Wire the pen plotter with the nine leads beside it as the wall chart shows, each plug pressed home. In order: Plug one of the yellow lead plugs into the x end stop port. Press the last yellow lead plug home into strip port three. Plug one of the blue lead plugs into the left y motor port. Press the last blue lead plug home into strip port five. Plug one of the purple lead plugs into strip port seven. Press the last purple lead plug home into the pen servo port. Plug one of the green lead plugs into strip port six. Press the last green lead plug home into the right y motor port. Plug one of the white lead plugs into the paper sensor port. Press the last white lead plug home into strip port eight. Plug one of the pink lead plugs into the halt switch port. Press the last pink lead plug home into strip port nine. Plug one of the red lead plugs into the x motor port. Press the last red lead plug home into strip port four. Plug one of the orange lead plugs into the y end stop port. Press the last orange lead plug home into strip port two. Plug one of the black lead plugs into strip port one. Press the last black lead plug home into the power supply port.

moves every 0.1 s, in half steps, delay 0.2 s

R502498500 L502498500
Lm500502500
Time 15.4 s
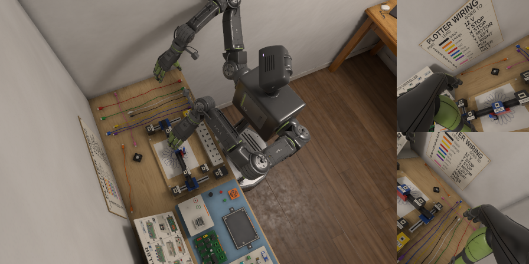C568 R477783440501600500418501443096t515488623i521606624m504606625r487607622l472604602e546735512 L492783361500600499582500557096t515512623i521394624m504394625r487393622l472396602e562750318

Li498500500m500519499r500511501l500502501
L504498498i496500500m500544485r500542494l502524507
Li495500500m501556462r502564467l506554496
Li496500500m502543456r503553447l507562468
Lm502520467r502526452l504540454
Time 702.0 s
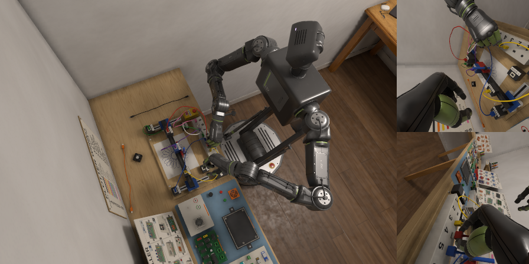C568 R527842372449582474532490406003t513534624i516560626m507545563r490543555l478542551e537825479 L521800327439574472541500409010t515471624i515435626m507456575r490460566l479461560e628773292

R502500506
R501504504
R501506504498502501500
R501506504498504499500
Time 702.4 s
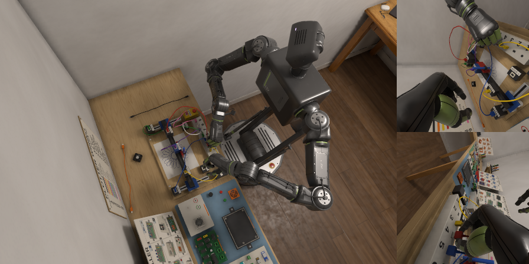C568 R527842373448581473535491407003t513534624i516560626m507545563r490543555l478542551e537824480 L521800327439574472541500409010t515471624i515435626m507456575r490460566l479461560e628773292

R499508504
R499508504
hold
hold
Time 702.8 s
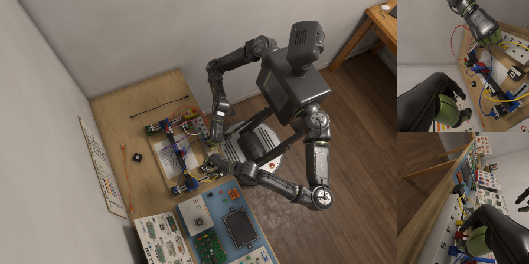C568 R527843373448581473533490406003t512534624i516560626m507545563r490543555l478542551e538825480 L521800327439574472541500409010t515471624i515435626m507456575r490460566l479461560e628773292

hold
hold
R501510504499504498500t504518494i503481493
R501512504i503480493
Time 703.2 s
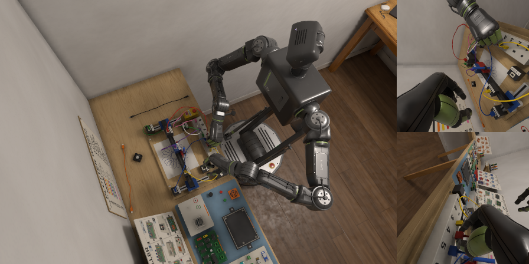C568 R527843373448581472533489406003t512534624i516560626m507545563r490543555l478542551e538825480 L521800327439574472541500409010t515471624i515435626m507456575r490460566l479461560e628773292

R502512506499506498500
R500514506499506498500t506518494
R500516506499506498500
R500516506
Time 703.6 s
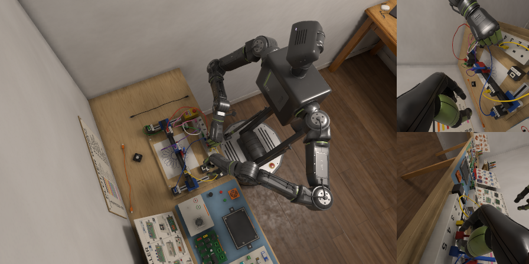C568 R527843373448581473531488406003t511535624i515560626m507545563r490543555l478542551e539826480 L521800327439574472541500409010t515471624i515435626m507456575r490460566l479461560e628773292

R498516507
R497516505
hold
R500514506
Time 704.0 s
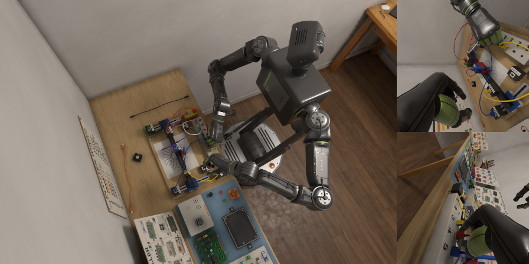C568 R527843373447580473529487405002t510536623i515561626m507545563r490543555l478542551e540827481 L521800327439574472541500409010t515471624i515435626m507456575r490460566l479461560e628773292

hold
hold
hold
hold
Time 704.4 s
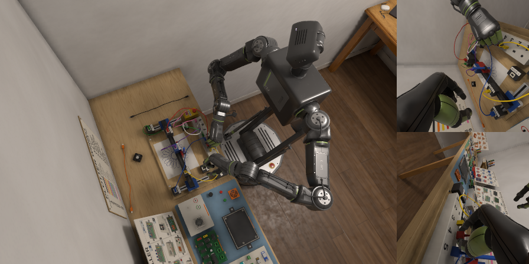C568 R527844373447580473529487405002t510536623i515561626m507545563r490543555l478542551e540828481 L521800327439574472541500409010t515471624i515435626m507456575r490460566l479461560e628773292

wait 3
R500516508t507518494i504478492
R502518508501504498500
R502518508
R500518508501504498500
R500516508
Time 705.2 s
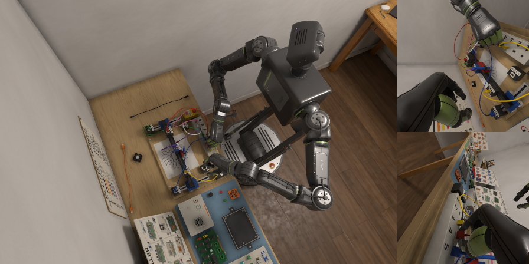C568 R527844373447580473528486405001t509537623i516561626m507545563r490543555l478542551e541828481 L521800327439574472541500409010t515471624i515435626m507456575r490460566l479461560e628773292

hold
hold
hold
hold
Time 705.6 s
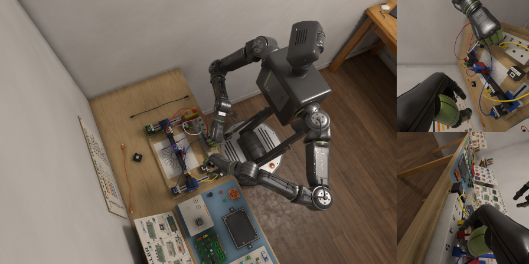C568 R528844373447580473526485405001t509537623i516562626m507545563r490543555l478542551e541829481 L521800327439574472541500409010t515471624i515435626m507456575r490460566l479461560e628773292

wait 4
R499508504t508514496i503480493
R501502502t507512497i502482494
R500498500t507508498i501486495m500500502r500499502l500499501
R500496500t506500500i500495498m500500504r500499504l501498505
R500494500504498501500t506495501i500502499m500498508r500498508l501497506
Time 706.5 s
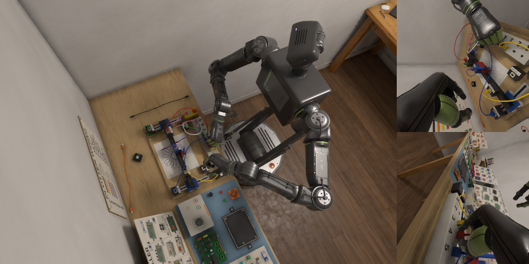C568 R528844373447581473526486405002t509536623i516561626m507545563r490543555l478542551e541828481 L521800327439574472541500409010t515471624i515435626m507456575r490460566l479461560e628773292

R500492500507494502500t505495501i500503500m499499509r500499505l501498507
R500490500507492502500t505495501i499503500
R501490502509492504500i499502500m499501504r500500502l500500502
R501488502512490505500l500500502
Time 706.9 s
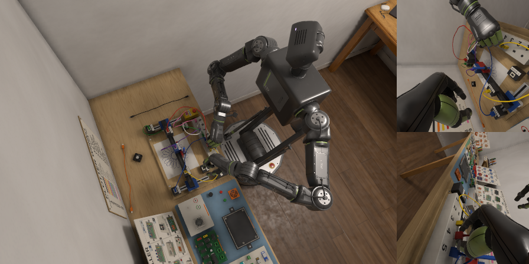C568 R527843372447581475528489405005t513532624i516562626m507543570r490541562l479539557e539827479 L521800327439574472541500409010t515471624i515435626m507456575r490460566l479461560e628773292

R500486500512488505500t501496500m500500501r500500502l500500501
R500486500510490505500t500497500i499502500r500500502
R500486500509492504500
R502490501507492502500t499501500
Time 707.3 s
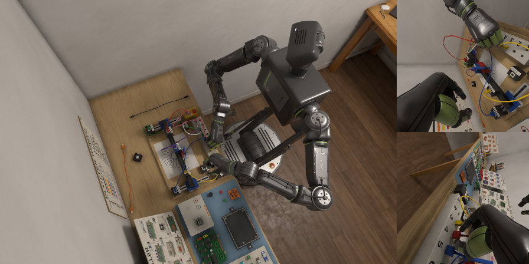C568 R527841372446581478535498406009t517530625i515563625m506544574r490541564l479539560e535823476 L521800327439574472541500409010t515471624i515435626m507456575r490460566l479461560e628773292

R502492501505494503500
hold
R501496502502498499500t499501500
Rt499501500
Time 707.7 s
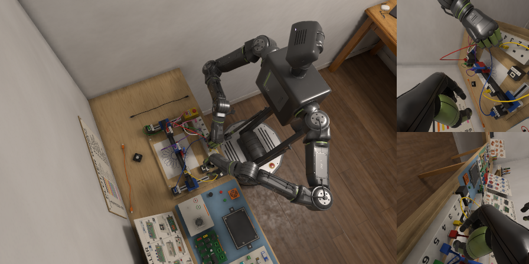C568 R527839372445581480540504409010t516529625i515564625m506544574r490541565l479539560e532821474 L521800327439574472541500409010t515471624i515435626m507456575r490460566l479461560e628773292

R501498502500500500500
hold
R502498501
hold
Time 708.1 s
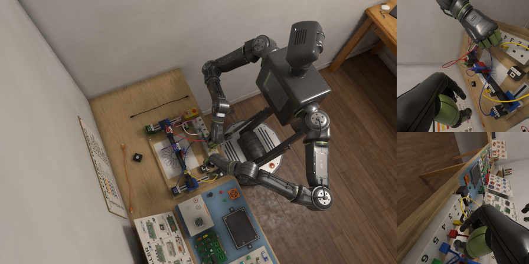C568 R527839372446581480541505409009t515530624i515564625m506544574r490541565l479539560e532820474 L521800327439574472541500409010t515471624i515435626m507456575r490460566l479461560e628773292

hold
hold
hold
hold
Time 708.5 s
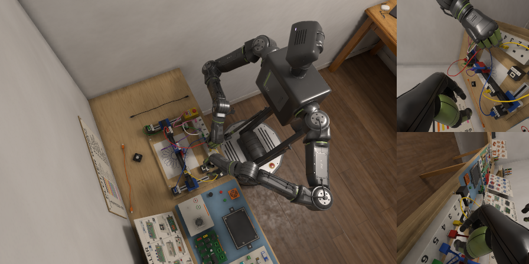C568 R527839372445581480541505409009t515530624i515564625m506544574r490541565l479539560e532820473 L521800327439574472541500409010t515471624i515435626m507456575r490460566l479461560e628773292

hold
hold
Ri499500500
hold
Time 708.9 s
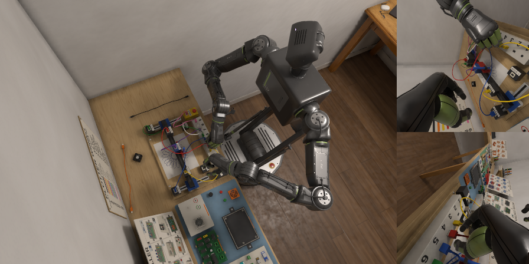C568 R527839372445581480541505409009t515530624i515564625m506544574r490541565l479539560e532820473 L521800327439574472541500409010t515471624i515435626m507456575r490460566l479461560e628773292

hold
hold
hold
hold
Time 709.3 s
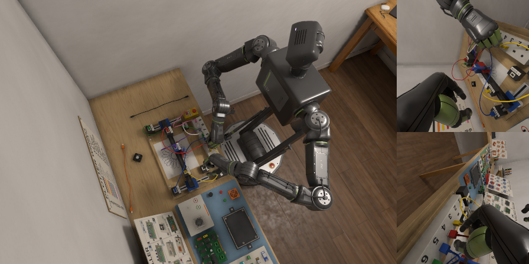C568 R527839372445581480541505409008t515530625i515563625m506544574r490541565l479539560e532820473 L521800327439574472541500409010t515471624i515435626m507456575r490460566l479461560e628773292

hold
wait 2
R501500504t500505500i500496500
hold
Rt500505500i501495500
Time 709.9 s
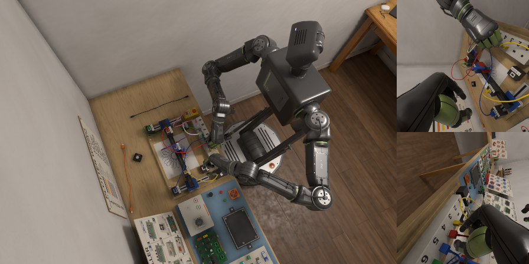C568 R527839372445581480541505409008t515530625i515563625m506544574r490541565l479539560e532820473 L521800327439574472541500409010t515471624i515435626m507456575r490460566l479461560e628773292

Rt500505500i501495500
Rt500505500i501495500
Rt500505500i500495500
Rt500505500i500495500
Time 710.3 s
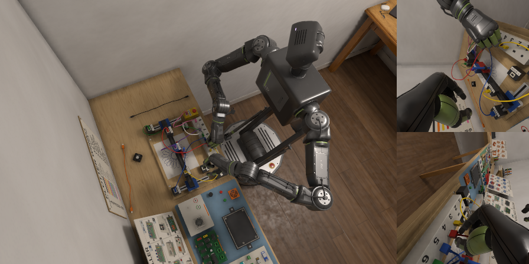C568 R527839372445581480541505409000t515536625i516557626m506544574r490541565l479539560e532820474 L521800327439574472541500409010t515471624i515435626m507456575r490460566l479461560e628773292

Rt500505500i501495500
Rt500507500i501494499
Rt500507499i501493498
Ri500495499
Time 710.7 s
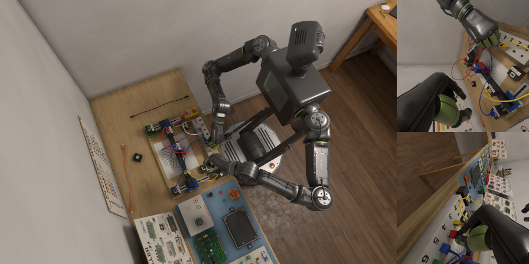C568 R527839372445581480541505409000t515540625i516554626m506544574r490541565l479539560e532820474 L521800327439574472541500409010t515471624i515435626m507456575r490460566l479461560e628773292

Rt501510497i502489496m500500499r500500499l500500499
Rt501512496i502487495m500500497r500500497l501500497
hold
Rm500500497r500500497
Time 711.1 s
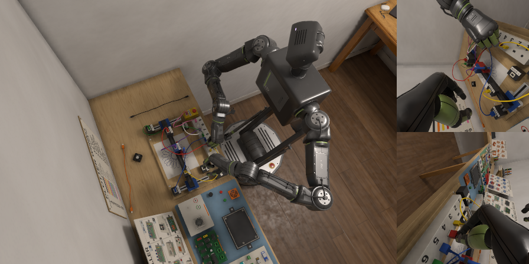C568 R527839372445581480541505409000t515542626i517552626m506544574r490541565l478539559e532820474 L521800327439574472541500409010t515471624i515435626m507456575r490460566l479461560e628773292

Rm500500497r500500497l500500497
Rm500500497
Ri502489496m500500497r500500497
R500506506t501513496m500500497r500500497l501501498
R498512509498502501500m500500497l501501498
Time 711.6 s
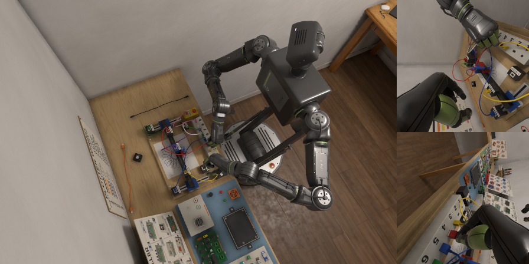C568 R527839372445581480541505409000t515541626i517551625m506544569r490541561l479539555e532820474 L521800327439574472541500409010t515471624i515435626m507456575r490460566l479461560e628773292

R499516511i502488496m500500497r499501498
R499518511m500500497l500501498
R497522511501502498500m500501498r499501499
R495526510m500501498r500501499
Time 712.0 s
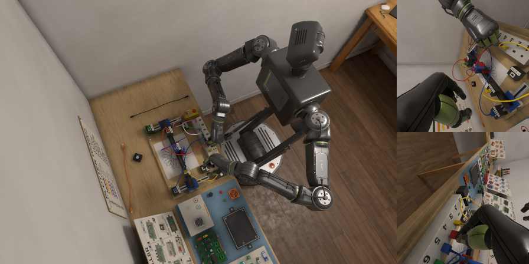C568 R527840372445581479541503409000t513542625i517551625m506544566r490541558l479540553e533821475 L521799327439574472541500409010t515471624i515435626m507456575r490460566l479461560e628773292

R495526510r500501499l500501499
Rr500501499
R497524511r500501499
R499518511
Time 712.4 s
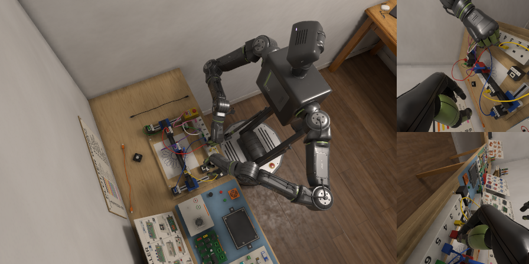C568 R527840372445581477540502409000t512543625i516552626m506545563r490542557l479541551e533821476 L522800327439574472541500409010t515471624i515435626m507456575r490460566l479461560e628773292

R496518509
R492518509
R495518510
R497518511
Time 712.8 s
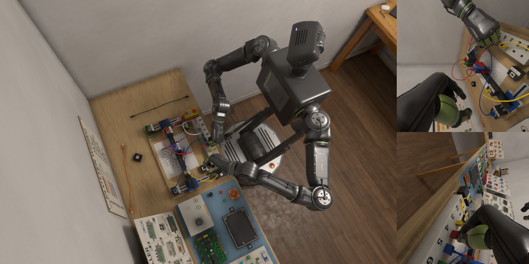C568 R527841373445581478540502409000t513543625i516552626m506545563r490543556l478542551e533822476 L521800327439574472541500409010t515471624i515435626m507456575r490460566l479461560e627773292

R496518509
R495518510
hold
hold
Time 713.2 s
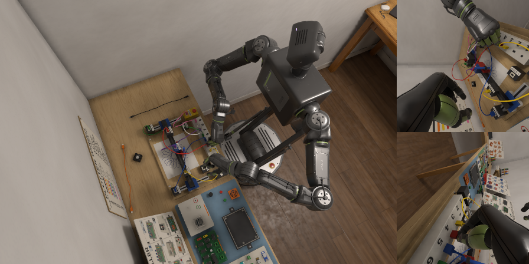C568 R527841373445581477540502409000t512543625i516553626m506545563r490543556l478542551e533822476 L521800327439574472541500409010t515471624i515435626m507456575r490460566l479461560e627773292

R495514505
R497508503
R497506503t503505498i501493497m500500502r500499502l500499501
R498502501t503495499i500503499m500499507r500499503l501498505
R498502501t502488499i498512500m500499507r500498508
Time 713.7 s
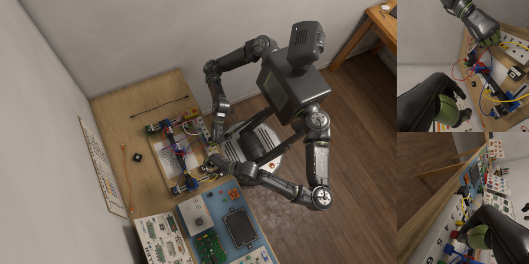C568 R528841373446581478540503408000t513543625i516552626m506545563r490543556l478542551e533822476 L521800327439574472541500409010t515471624i515435626m507456575r490460566l479461560e627773292

R498500501t503487499i499511499r500499505l501498507
R507490504t502489499i499512500m500500502
R517480508t501495500i499510500m500500502r500500502
R522466510496500501500t500499500i500503500m500500502r500500502
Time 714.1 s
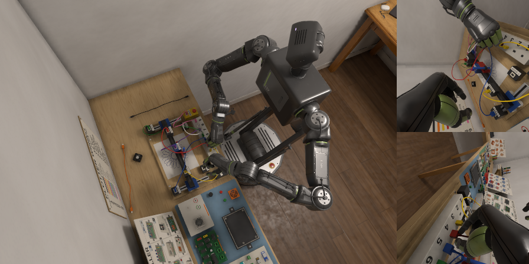C568 R527841373446582480540504408005t515532624i516561625m506544570r490541563l479539557e533821475 L521800327439574472541500409010t515471624i515435626m507456575r490460566l479461560e628773292

R525456514494500500500i499499501m500500502
R521446523496500499500m500500502r500500502
R513438532496500501500i500498500m500500502
R501436548495498504500m500500502
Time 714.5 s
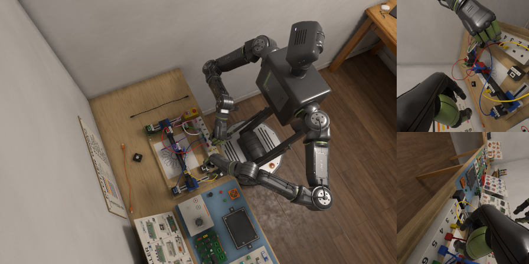C568 R532834375446581477540501408011t515529624i515566625m506544572r490541564l479539559e533821475 L521800327439574472541500409010t515471624i515435626m507456575r490460566l479461560e628773292

R495438562495498505500
R490442567496500507500
R489448563498500507500
R491458555498500507500
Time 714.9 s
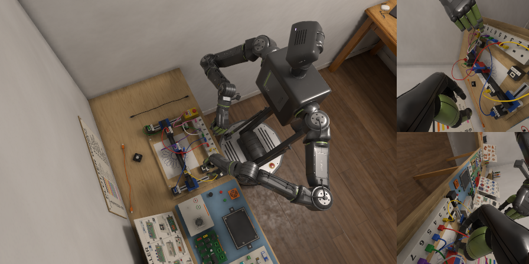C568 R532820385444578474541499409010t515529624i515564625m506544574r490541566l479539559e529816481 L521800327439574472541500409010t515471624i515435626m507456575r490460566l479461560e628773292

R492464546498500507500
R494470537
R496476530499500504500
R497488518
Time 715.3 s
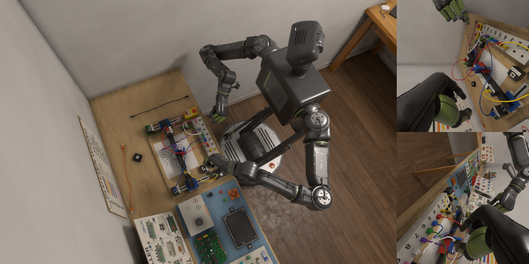C568 R529812396440575473541500409010t515529624i515564625m506544574r490541566l479539559e527810492 L521800327439574472541500409010t515471624i515435626m507456575r490460566l479461560e628773292

hold
hold
hold
hold
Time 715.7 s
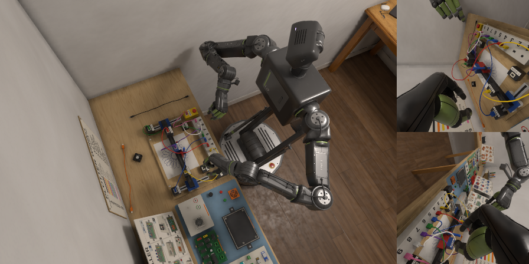C568 R528810399439574473541500409010t515529624i515564625m506544574r490541566l479539559e527807496 L521800327439574472541500409010t515471624i515435626m507456575r490460566l479461560e628773292

hold
hold
R502500501
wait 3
B500501498
B501504490
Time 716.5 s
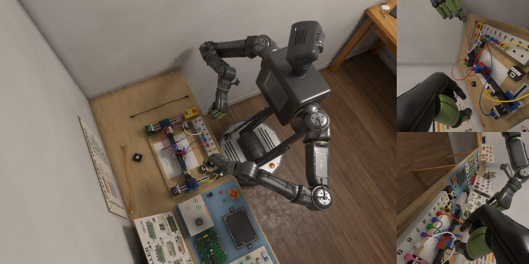C568 R529810398439574473541500409010t515529624i515564625m506544574r490541566l479539559e527808496 L521800327439574472541500409010t515471624i515435626m507456575r490460566l479461560e628773292

B503509478
B505514467
R501498497 B506518457
B507522447
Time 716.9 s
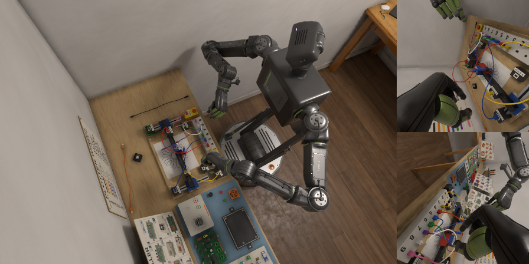C568 R528810401438574475537500407010t515529624i515564625m506544574r490541566l479539559e530808497 L517799330438574475537500407010t515471624i515435626m507456575r490460566l479461560e624773290

B508526438
B510528432
B511530427
B512531423
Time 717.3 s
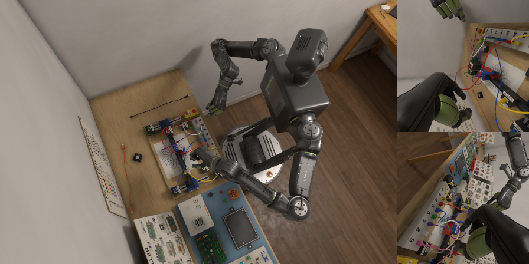C568 R526810406434574486521500402010t515529624i515564625m506544574r490541566l479539559e543808501 L504800338435574486521500402010t515471624i515435626m507456575r490460566l479461560e604773282

B512532421
B512532421
B511531422
B511530425
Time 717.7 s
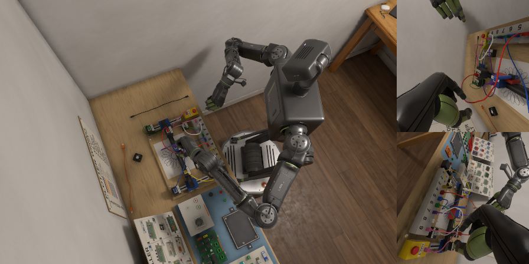C568 R524810414433574501498500400010t515529624i515564625m506544574r490541566l479539559e562808503 L487800353433574501498500400010t515471624i515435626m507456575r490460566l479461560e572773276

B510529430
B509526437
B508522445
B507519453
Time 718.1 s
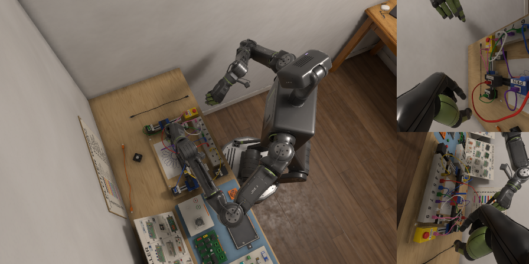C568 R525810422435574516476500403010t515529624i515564625m506544574r490541566l479539559e582808500 L475800370435574516477500403010t515471624i515435626m507456575r490460566l479461560e541773277

B505515463
B503511475
B502506486
hold
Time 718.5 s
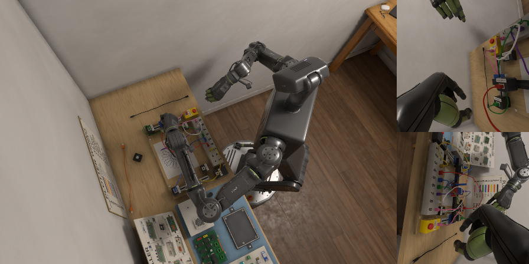C568 R525810427438574524464500407010t515529624i515564625m506544574r490541566l479539559e594808497 L469800382438574524464500407010t515471624i515435626m507456575r490460566l479461560e521773281

hold
hold
hold
hold
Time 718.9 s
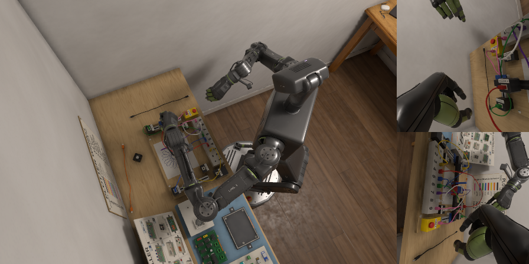C568 R526810428438574525462500407010t515529624i515564625m506544574r490541566l479539559e596808496 L469799383438574525463500407010t515471624i515435626m507456575r490460566l479461560e518773282

R503496515 L496502498498492495500
R506494535 L489504499496484491500
R509492552 L484506501495480488500
R510490562 L480508499497474485500
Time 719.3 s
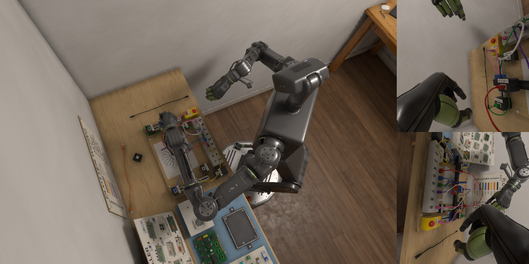C568 R526810430438574525463500407010t515529624i515564625m506544574r490541566l479539559e596807497 L468800383439576522466500406010t515471624i515435626m507456575r490460566l479461560e517773283

R512488572 L477510497497468480500
R513488582 L472512494496464478500
R513486591 L465514493498460474500
R514484593 L462518491499456472500
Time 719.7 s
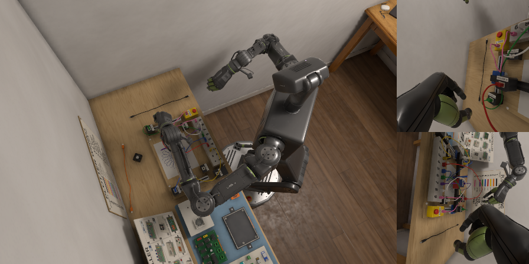C568 R528808444438574525463500407010t515529624i515564625m506544574r490541566l479539559e610800504 L463803382446584508487500401010t515471624i515435626m507456575r490460566l479461560e515773286

R513486591 L460520490502454471500
R511486583 L460520490504454471500
R511488569 L458520489508454472500
R510490557 L457520487510454473500e487498525
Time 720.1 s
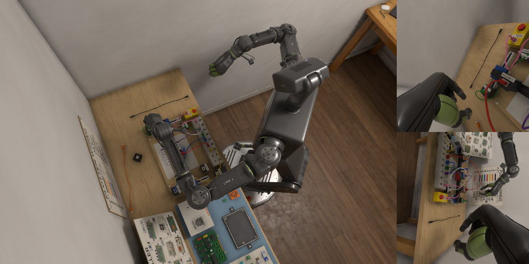C568 R530805463438574525462500407010t515529624i515564625m506544574r490541566l479539559e629787509 L455808380465594493519500402010t515471624i515435626m507456575r490460566l479461560e511773293

R507492547 L458520485511454474500
R505494537 L459518483516454474500
R505496521 L461520484518454475500
L459522483518454478500
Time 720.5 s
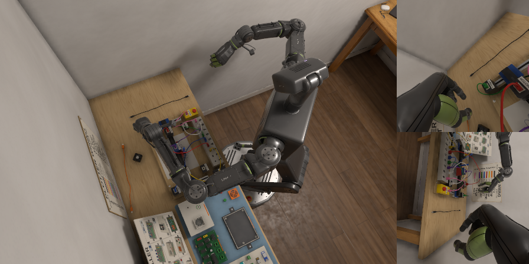C568 R532803475438574525462499407010t515529624i515564625m506544574r490541566l479539559e638779509 L447812377488599493551500414010t515471624i515435626m507456575r490460566l479461560e508773298

L460522481519454481500
L461522479523454483500
L461520479525454484500
L463522480526454484500
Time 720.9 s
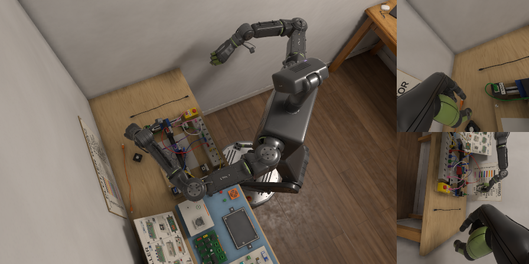C568 R532803477438574525462500407010t515529624i515564625m506544574r490541566l479539559e640778509 L439818374505600506577500437010t515471624i515435626m507456575r490460566l479461560e507776301

L465522481527454487500
L466524480528454490500
L466526480529454493500e506514494
L467528480530454495500
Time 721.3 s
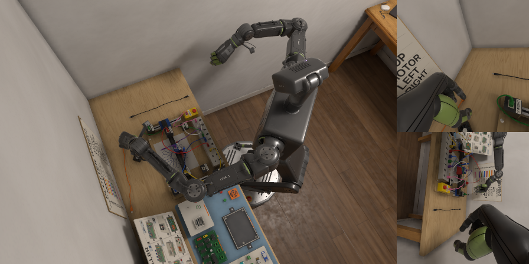C568 R532803477438574525462500407010t515529624i515564625m506544574r490541566l479539559e640778509 L431823371510595529594500466010t515471624i515435626m507456575r490460566l479461560e508780301

L469536481529454497500
L473544483528456499500
L476550485526460502500
L480556487520466504500
